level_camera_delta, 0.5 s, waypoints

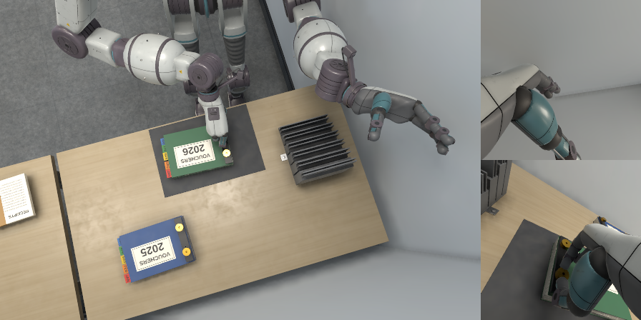R -60 1144 317, 1 100 -4, 7 -4 -100, 8, tips 23 38 133, 26 76 135, 9 56 79. L 340 666 174, -7 -56 -83, -100 -2 10, 119, tips 21 14 152, 30 -130 154, 6 -130 154. Base. Camera 1189, 1 98 19, 100 -1 0

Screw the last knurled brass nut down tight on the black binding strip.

R500500501500522500492t506514495i502489494m500500500 L499499500500500500500t500500500 B500500500
